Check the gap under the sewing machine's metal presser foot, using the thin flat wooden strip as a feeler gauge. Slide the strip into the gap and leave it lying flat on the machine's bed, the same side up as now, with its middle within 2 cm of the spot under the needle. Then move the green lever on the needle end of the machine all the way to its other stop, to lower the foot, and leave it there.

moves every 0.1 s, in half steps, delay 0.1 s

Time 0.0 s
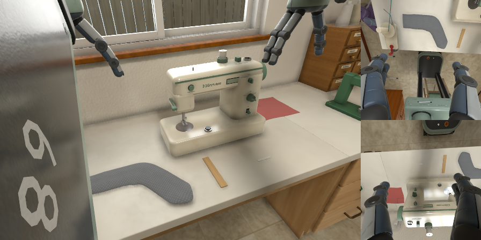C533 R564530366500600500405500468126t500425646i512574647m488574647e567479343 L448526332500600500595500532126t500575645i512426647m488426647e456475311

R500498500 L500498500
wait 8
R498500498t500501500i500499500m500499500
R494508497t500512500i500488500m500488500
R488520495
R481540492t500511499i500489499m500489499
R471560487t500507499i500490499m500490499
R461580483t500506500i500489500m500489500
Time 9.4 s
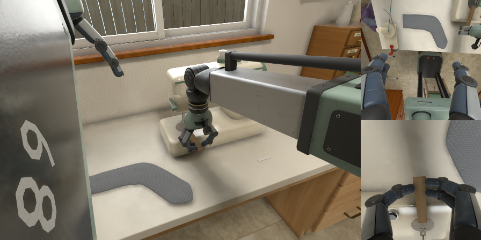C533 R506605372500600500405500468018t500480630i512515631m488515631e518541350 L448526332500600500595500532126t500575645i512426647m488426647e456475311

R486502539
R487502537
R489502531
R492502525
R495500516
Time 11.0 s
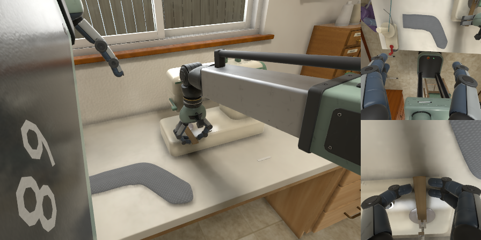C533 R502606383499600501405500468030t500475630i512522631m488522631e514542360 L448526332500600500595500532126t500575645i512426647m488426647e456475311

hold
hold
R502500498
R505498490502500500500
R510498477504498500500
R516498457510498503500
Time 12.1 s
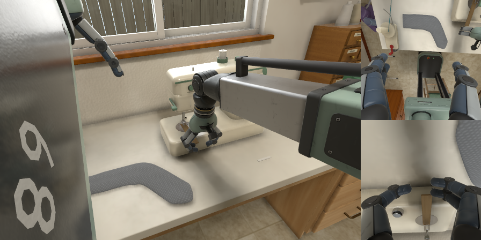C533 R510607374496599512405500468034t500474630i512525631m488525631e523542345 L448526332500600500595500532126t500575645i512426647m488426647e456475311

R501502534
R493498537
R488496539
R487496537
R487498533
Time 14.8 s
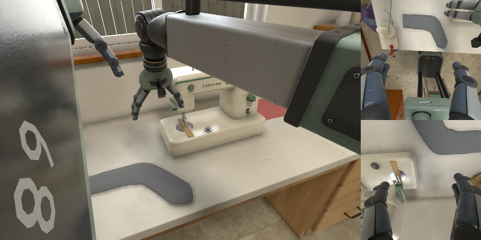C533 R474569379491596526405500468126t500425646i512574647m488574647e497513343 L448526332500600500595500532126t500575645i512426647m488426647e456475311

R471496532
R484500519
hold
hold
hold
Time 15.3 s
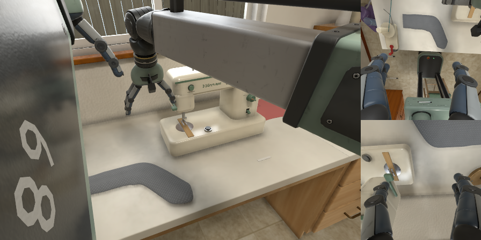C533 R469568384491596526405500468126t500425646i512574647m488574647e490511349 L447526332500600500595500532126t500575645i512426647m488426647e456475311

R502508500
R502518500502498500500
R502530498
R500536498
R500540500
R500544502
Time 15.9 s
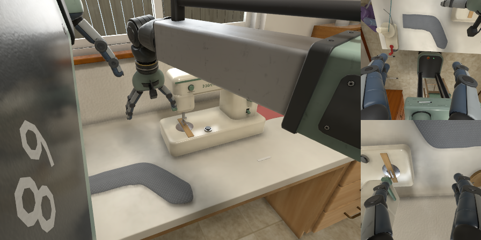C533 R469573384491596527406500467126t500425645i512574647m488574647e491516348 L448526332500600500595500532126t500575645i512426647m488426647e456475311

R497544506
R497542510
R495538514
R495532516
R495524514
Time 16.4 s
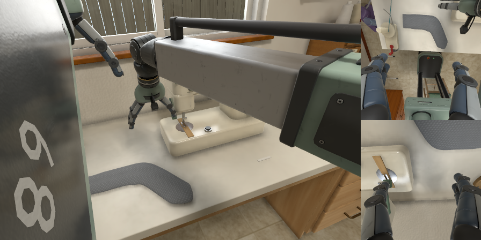C533 R469583385491596527406500467126t500425645i512574647m488574647e490524350 L448526332500600500595500532126t500575645i512426647m488426647e456475311

R497518512
R499510508
hold
hold
hold
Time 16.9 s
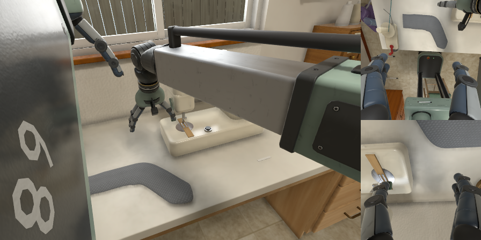C533 R468587388491596527406500467126t500425645i512574647m488574647e489527352 L448526332500600500595500532126t500575645i512426647m488426647e456475311

R503492492
R506484482
R511470467
R518456451
R524440436
R526430428
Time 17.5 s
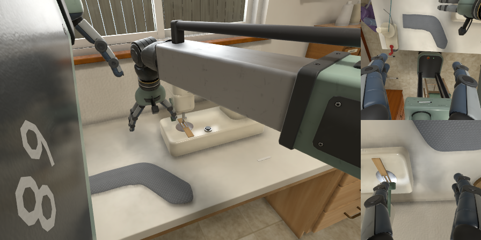C533 R470582383491596527406500467126t500425645i512574647m488574647e491524347 L448526332500600500595500532126t500575645i512426647m488426647e456475311

R526430430
R524440438
R516456453
R511470469
R505484484
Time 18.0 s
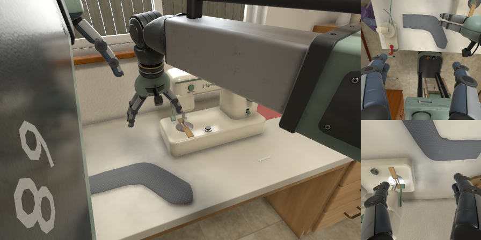C533 R475569368491596527406500467126t500425645i512574647m488574647e497513333 L448526332500600500595500532126t500575645i512426647m488426647e456475311

hold
hold
R502498500
hold
hold
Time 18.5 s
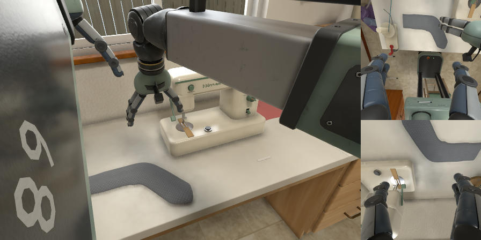C533 R475567366491596527406500467126t500425645i512574647m488574647e497511331 L448526332500600500595500532126t500575645i512426647m488426647e456475311

hold
hold
hold
hold
hold
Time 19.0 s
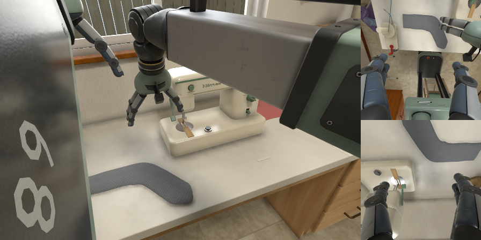C533 R475567366491596527406500467126t500425645i512574647m488574647e497511331 L448526332500600500595500532126t500575645i512426647m488426647e456475311

done
